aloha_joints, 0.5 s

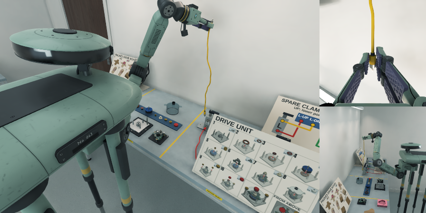R joints -19 113 27 84 114 94 144, 719 -216 599, 78 -55 -31, 54 84 -12, 14. Torso joints 615. Base. Camera -143 -449 681, 72 42 -55, 51 -86 2
[-0.330, 1.978, 0.467, 1.468, 1.985, 1.634, 2.520, 0.11, 0.615, 0.000, 0.000, 0.000]

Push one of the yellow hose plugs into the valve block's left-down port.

[-0.436, 1.895, 0.368, 1.728, 1.807, 1.719, 2.517, 0.06, 0.616, 0.000, 0.000, 0.000]
